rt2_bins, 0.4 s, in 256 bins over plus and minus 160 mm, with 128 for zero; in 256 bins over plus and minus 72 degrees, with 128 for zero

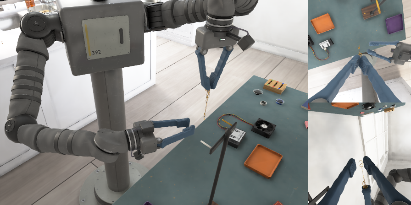R 549 127 238, 5 100 0, -100 5 0, 19. L 549 179 380, 0 0 -100, -2 -100 0, 0. Camera 1043 -197 746, -75 32 -58, 38 92 1

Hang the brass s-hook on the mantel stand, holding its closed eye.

0 128 148 153 128 128 128 216 128 128 128 128 128 128 255
